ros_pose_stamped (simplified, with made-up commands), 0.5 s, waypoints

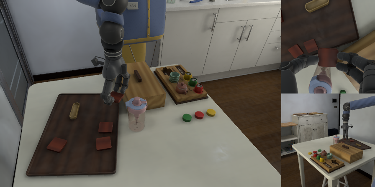R 766 -323 114, 1 0 -100, -75 66 -1, 45, tips 0 -35 159, 15 32 160, -15 32 160. Camera 1389 -462 636, -73 29 -62, 34 94 3
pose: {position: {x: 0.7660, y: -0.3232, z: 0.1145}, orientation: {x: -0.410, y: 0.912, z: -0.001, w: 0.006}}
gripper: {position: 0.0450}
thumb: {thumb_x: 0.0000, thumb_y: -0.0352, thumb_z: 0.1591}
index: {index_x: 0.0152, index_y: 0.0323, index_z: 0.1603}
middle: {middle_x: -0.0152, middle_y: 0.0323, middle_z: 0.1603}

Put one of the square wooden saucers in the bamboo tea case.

pose: {position: {x: 0.6578, y: -0.1518, z: 0.1283}, orientation: {x: -0.189, y: 0.982, z: 0.002, w: 0.003}}
gripper: {position: 0.0302}
thumb: {thumb_x: 0.0000, thumb_y: -0.0302, thumb_z: 0.1571}
index: {index_x: 0.0152, index_y: 0.0290, index_z: 0.1592}
middle: {middle_x: -0.0152, middle_y: 0.0286, middle_z: 0.1592}
